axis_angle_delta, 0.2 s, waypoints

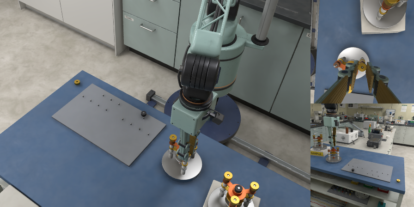R 877 72 1009, 0 0 -100, 96 -26 0, 23. Base. Camera 1555 172 1939, -65 -21 -73, -34 94 4

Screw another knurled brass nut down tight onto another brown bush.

position: 0.1 0.0 0.0; rotation: 0.00 0.00 -1.00 12.5; gripper: 0.0
base: 0.0 0.0 0.0
